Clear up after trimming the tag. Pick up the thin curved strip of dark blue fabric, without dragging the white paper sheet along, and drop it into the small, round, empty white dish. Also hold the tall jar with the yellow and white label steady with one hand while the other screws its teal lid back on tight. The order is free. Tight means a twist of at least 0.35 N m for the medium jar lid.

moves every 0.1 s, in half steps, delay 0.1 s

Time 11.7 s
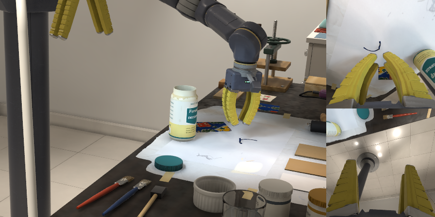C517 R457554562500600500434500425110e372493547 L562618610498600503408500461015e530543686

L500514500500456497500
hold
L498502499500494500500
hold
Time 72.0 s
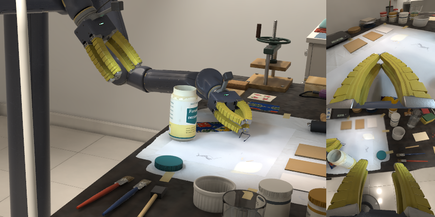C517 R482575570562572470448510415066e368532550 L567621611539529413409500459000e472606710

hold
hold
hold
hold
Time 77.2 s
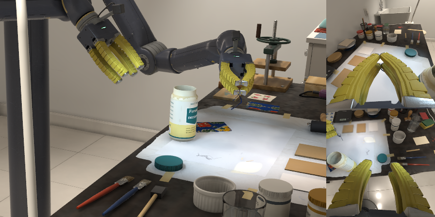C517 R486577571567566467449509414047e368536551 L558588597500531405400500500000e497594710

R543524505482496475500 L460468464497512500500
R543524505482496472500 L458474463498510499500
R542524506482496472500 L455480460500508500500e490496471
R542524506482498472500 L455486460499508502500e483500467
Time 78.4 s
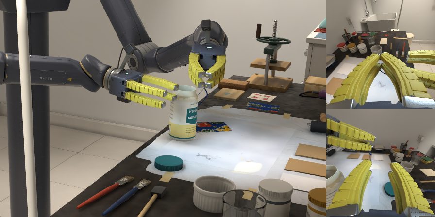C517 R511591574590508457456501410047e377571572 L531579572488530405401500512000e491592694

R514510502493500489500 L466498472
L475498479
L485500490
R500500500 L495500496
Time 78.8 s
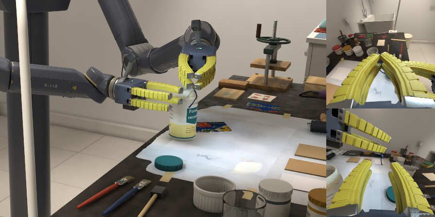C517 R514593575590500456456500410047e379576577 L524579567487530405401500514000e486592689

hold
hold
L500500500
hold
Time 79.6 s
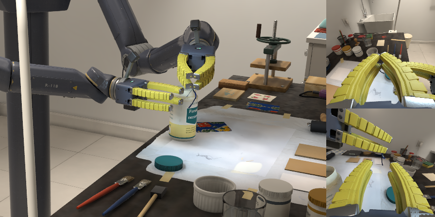C517 R515593574590500456456500410039e380576577 L524579567487530405401500514000e486592689

R547496472
R546496473
R541496477
R531496482
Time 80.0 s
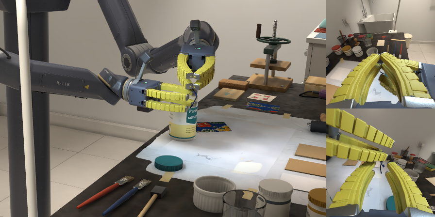C517 R525592569590500456456500410029e388572578 L524579567487530405401500514000e486592689

R520498488
R509500495
R503500497
hold
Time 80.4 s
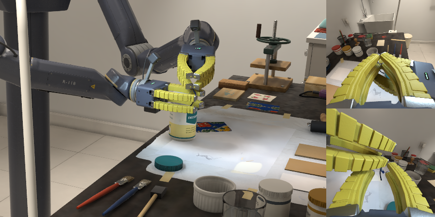C517 R528591566590500456456500410029e392571579 L524579567487530405401500514000e486592689

hold
R500500500500500500470
hold
hold
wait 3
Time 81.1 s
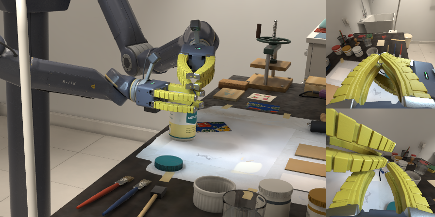C517 R528591566590500456456500410022e392571579 L524579567487530405401500514000e486592689

hold
hold
hold
hold
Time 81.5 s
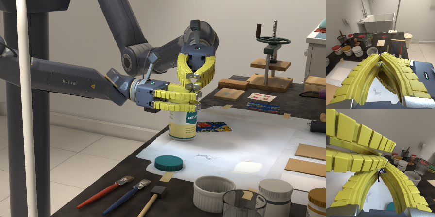C517 R528591566590500456456500410000e392571579 L524579567487530405401500514000e486592689

hold
hold
hold
hold
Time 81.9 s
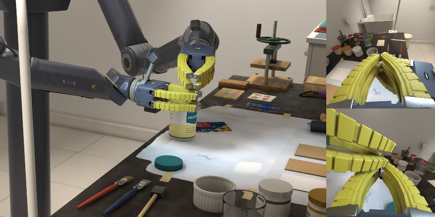C517 R528591566590500456456500410000e392571579 L524579567487530405401500514000e486592689

hold
hold
hold
hold
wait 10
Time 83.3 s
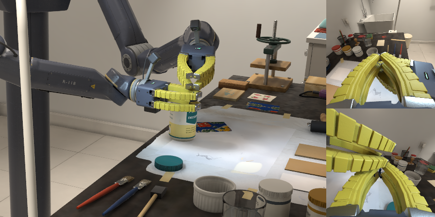C517 R528591566590500456456500410000e392571579 L524579567487530405401500514000e486592689

hold
hold
hold
hold
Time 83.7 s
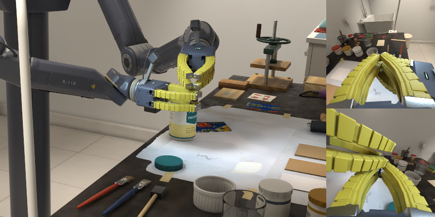C517 R528591566590500456456500410000e392571579 L524579567487530405401500514000e486592689

hold
hold
hold
hold
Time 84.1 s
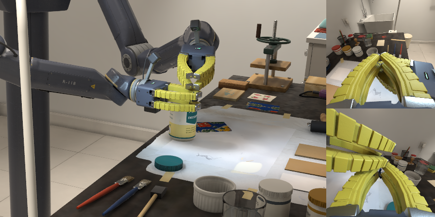C517 R528591566590500456456500410000e392571579 L524579567487530405401500514000e486592689

hold
hold
hold
hold
hold
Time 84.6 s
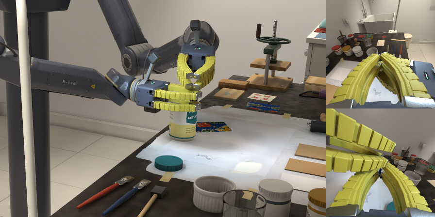C517 R528591566590500456456500410000e392571579 L524579567487530405401500514000e486592689

hold
hold
hold
hold
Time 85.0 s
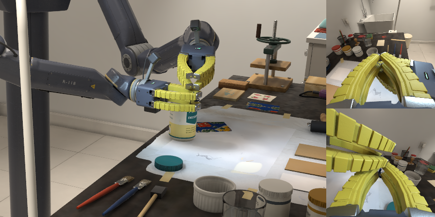C517 R528591566590500456456500410000e392571579 L524579567487530405401500514000e486592689

hold
hold
hold
hold
hold
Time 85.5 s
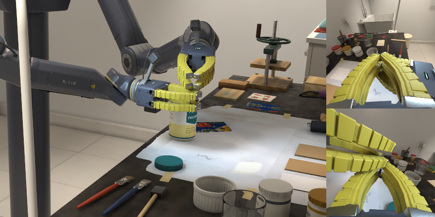C517 R528591566590500456456500410000e392571579 L524579567487530405401500514000e486592689

hold
hold
hold
hold
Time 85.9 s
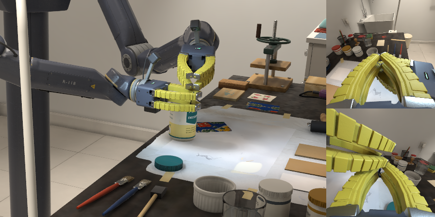C517 R528591566590500456456500410000e392571579 L524579567487530405401500514000e486592689

hold
hold
hold
hold
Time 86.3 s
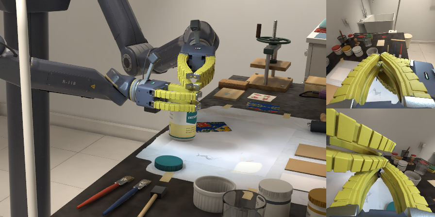C517 R528591566590500456456500410000e392571579 L524579567487530405401500514000e486592689

hold
hold
hold
hold
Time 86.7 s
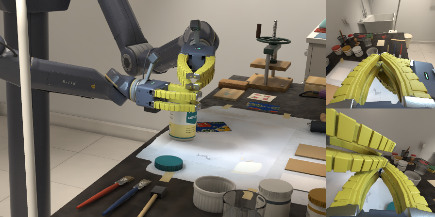C517 R528591566590500456456500410000e392571579 L524579567487530405401500514000e486592689

hold
hold
hold
hold
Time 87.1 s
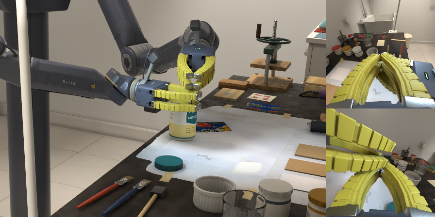C517 R528591566590500456456500410000e392571579 L524579567487530405401500514000e486592689

hold
hold
hold
hold
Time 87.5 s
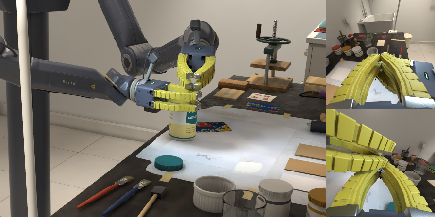C517 R528591566590500456456500410000e392571579 L524579567487530405401500514000e486592689

hold
hold
hold
hold
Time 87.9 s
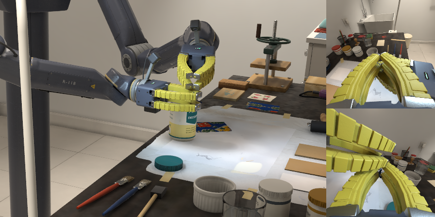C517 R528591566590500456456500410000e392571579 L524579567487530405401500514000e486592689

hold
hold
hold
hold
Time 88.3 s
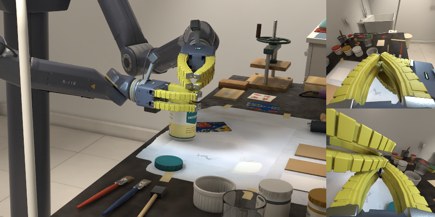C517 R528591566590500456456500410000e392571579 L524579567487530405401500514000e486592689

hold
hold
hold
hold
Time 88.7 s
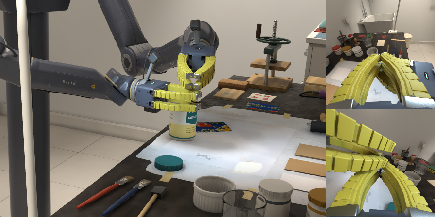C517 R528591566590500456456500410000e392571579 L524579567487530405401500514000e486592689

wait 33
L500488503
L501474508500500500540
L503464521500500500540
L506466531500500500540
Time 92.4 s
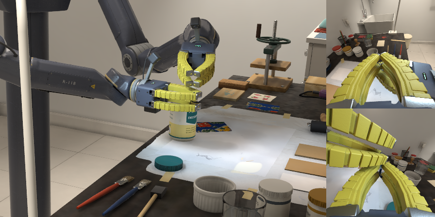C517 R528591566590500456456500410000e392571579 L524576567487530405401500514000e487591689

L505472535500502500540
L504478532500502500540
L503486521500500500540
L502494507498500499540e494504501
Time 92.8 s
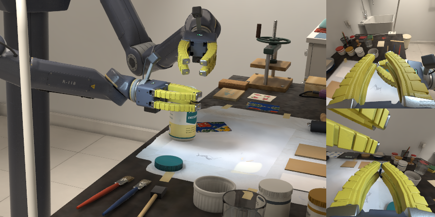C517 R528591566590500456456500410000e392571579 L525571574487530405401500514031e491592694

L500500500500500500532
hold
hold
hold
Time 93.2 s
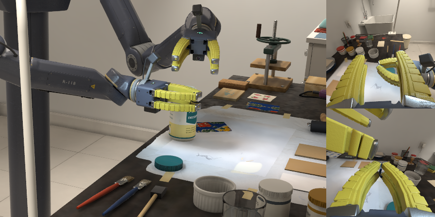C517 R528591566590500456456500410000e392571579 L525570575487530405401500514077e490592694

hold
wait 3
R503502481500500503500e503486490
R504504461503502505500e507476485
R506504443505504509500
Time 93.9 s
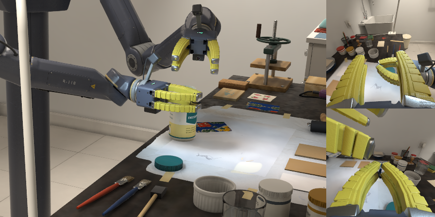C517 R529592564590501456456500410000e393570578 L525570575487530405401500514077e490592694

R507506438507506511500
R508504431508506512500
R507506430508506512500
R508504428508508512500e521462484
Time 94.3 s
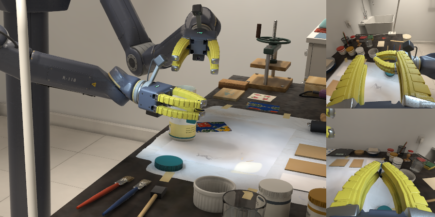C517 R530593551588510453453501412000e395565575 L525570575487530405401500514077e490592694

R508506428508508512500e524460486
R509504430507508511500e527460489
R507508430507508511500
R508506431507508511500
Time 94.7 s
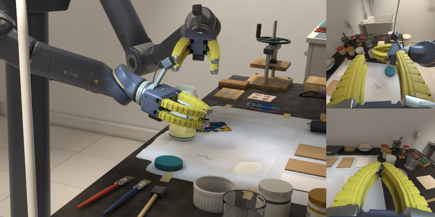C517 R532594536584519449448502415000e400557572 L525570575487530405401500514077e490592694

R508506428508508512500
R508506428507508514500
R508504431505508512500
R507506435507508511500
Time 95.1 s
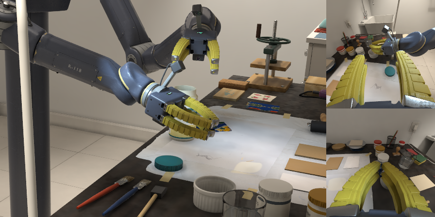C517 R534595522579528446444501417000e407550573 L525570575487530405401500514077e490592694

R508506441505508509500
R505504450504508508500
R503504459504508508500
R503502469503506505500
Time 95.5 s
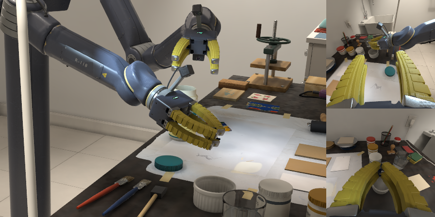C517 R535596510575534443439500421000e417545578 L525570575487530405401500514077e490592694

R504500477
R500502487502502501500
hold
hold
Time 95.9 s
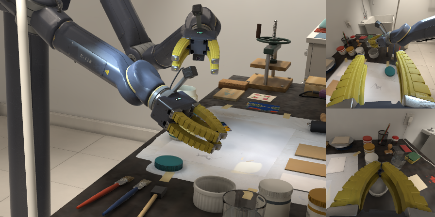C517 R536596506573536442438500422000e426543585 L525570575487530405401500514077e490592694

hold
R502500501
hold
hold
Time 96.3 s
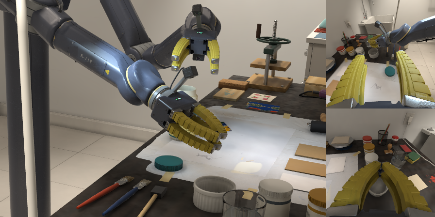C517 R536596506573536442438500422000e426543585 L525570575487530405401500514077e490592694

hold
hold
hold
hold
hold
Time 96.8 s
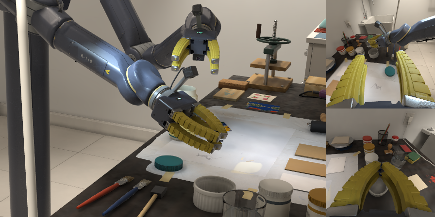C517 R536596506573536442438500422000e426543585 L525570575487530405401500514077e490592694

hold
hold
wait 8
R500500500500500500525
hold
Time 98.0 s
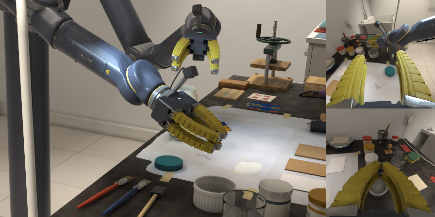C517 R536596506573536442438500422000e426543585 L525570575487530405401500514077e490592694

hold
hold
hold
hold
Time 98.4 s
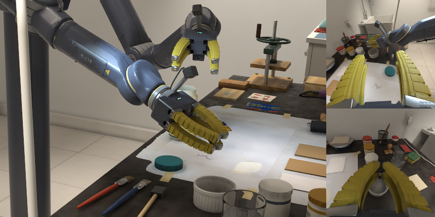C517 R536596506573536442438500422011e426543585 L525570575487530405401500514077e490592694

hold
hold
hold
hold
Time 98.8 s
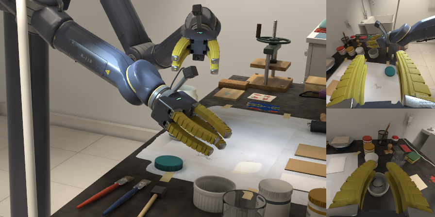C517 R536596506573536442438500422026e426543585 L525570575487530405401500514077e490592694

R497498510494494513505 L509508518497500516505
R489498522490488528515 L518518541493500533513
R479502532487484541500e464424434 L527528562493500549500
R474506543487478549524 L530534570494500557521
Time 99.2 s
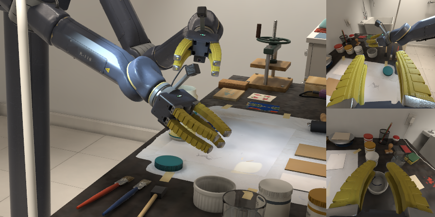C517 R535596508572540443441492420027e422539579 L527571579484526405402490514077e489594696

R470506542486474554500e492406462 L534534575494502563500
R467504543486472554509e492426472 L532534574494504563508
R470504545488468552500e490448478 L530532570497504563500
R471502547490466552510e487462481 L527532567501504564504
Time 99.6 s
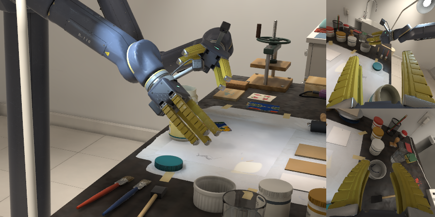C517 R530597516564558449462466414061e419523571 L533578594474513404415450516105e487598704

R474500546492462550500e493466489 L521530562507502563500
R476500548491460548509 L518528554511502561500
R475500542491458545500 L514526546515500560500e493508515
R475504542492458543504 L511524540518500559500e491508511
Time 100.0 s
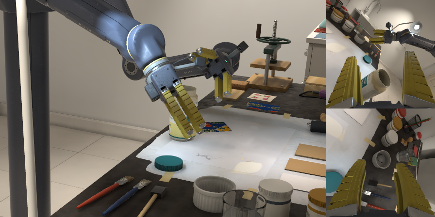C517 R524597526553574459499452412080e417516568 L538584606469503405445418515109e486600709

R481506539492456540500 L506520534521498559500e487508510
R483508536492452538500 L503518531524496559500e488508511
R486510530489450535500 L501520530525496557500e487508510
R488514527489450532500 L500520528525496557500
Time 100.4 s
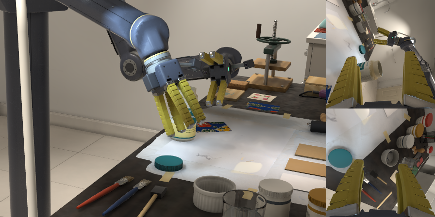C517 R520598534541585468540452422084e418512568 L539589614469503405485401502109e483602712

R492518525488448529500 L501518527524496559500
R493520520488446527500 L503518528524494559500
R492518519489446525500 L503518528522494558500
R493518520491446524500 L501520530522494558500e485508503
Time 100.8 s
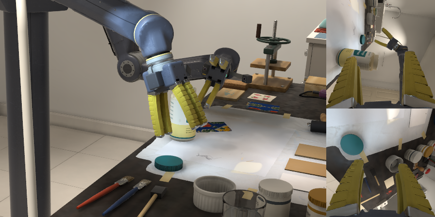C517 R517602538533591474574458447084e420515570 L540593620471507405527405485109e481603714

R493518520489446522500 L497520526524494559500e481508497
R493520520489444522500 L490520518525492557500
R492518519492444522500 L481520507528492557500
R493518520493444520500 L473522501529492556500
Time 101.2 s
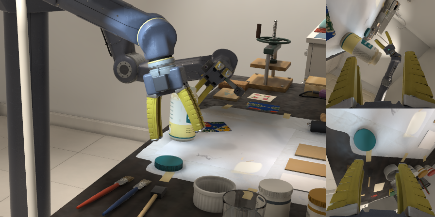C517 R516605543527594479594469483084e421519572 L539597625472510405563427474109e477605714

R493518520493444520500e514514514 L467522496529490556500
R493518520495442519500e516512516 L465522495530488554500
R493518520496442517500 L462522492529488553500e466510497
R492520519497442519500 L464520493527488552500e475510511
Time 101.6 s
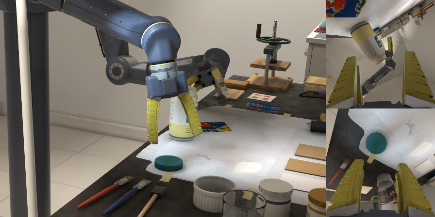C517 R515609547520597485596483523084e424522575 L533601625473519405588464468109e470607712

R493518520499442517500 L473518495522488542500e485508518
R493518520499442517500 L481512497516492531500
R493518518498444514500 L488506498507496516500
R495518522500446513500
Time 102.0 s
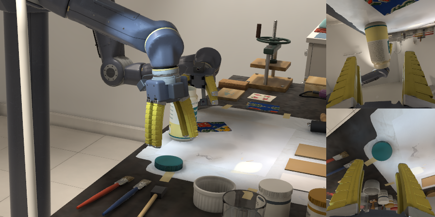C517 R513613551514599490579495561084e426526578 L527605624474526407596497472109e466608714

R494514516501454511500
R495510512501464508500
R498506506502480504500
hold
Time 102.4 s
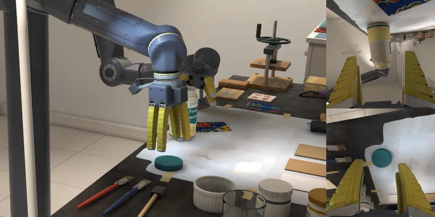C517 R512616554508599494555500583084e428530582 L526605624474525407596500473109e465608714

hold
hold
R502522501 L494506479e501500498
R502544501 L488512458e502498494
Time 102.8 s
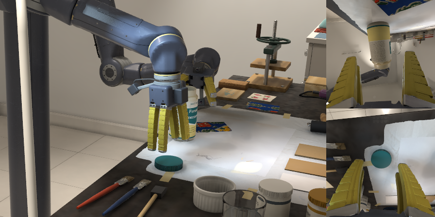C517 R512616555508600495553500585084e429530582 L526605624474525407596500473109e465608714

R500554503 L482518441502500501500
R500544500 L480520434
R501534498 L481516442
R501526498 L487512460
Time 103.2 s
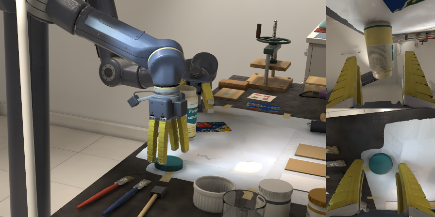C517 R512625555508600495553500585084e432537589 L523608613473526407596500473109e465607710

R500516500 L493508474
L494506479
R501500498 L496502486
hold
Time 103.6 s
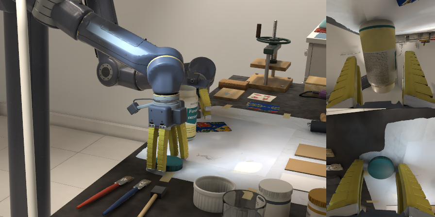C517 R512629555508600495553500585084e435540594 L521610606474526407596500473109e464607705

hold
R500500500500500500462 L502502501500500500460
L502502501500500500460
L500500500500500500460
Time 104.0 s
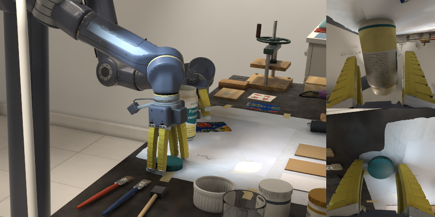C517 R512629555508600495553500585084e435540594 L521610605474526407596500473109e464606705

hold
L499500502500500500460
L500500500500500500465
L500500500
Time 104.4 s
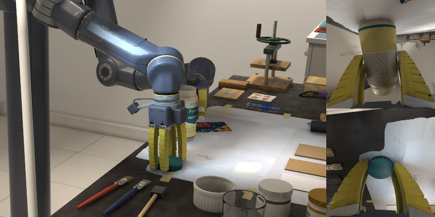C517 R512628555508600495553500585062e435540594 L521610605474526407596500473077e464607705

hold
hold
hold
R499472502
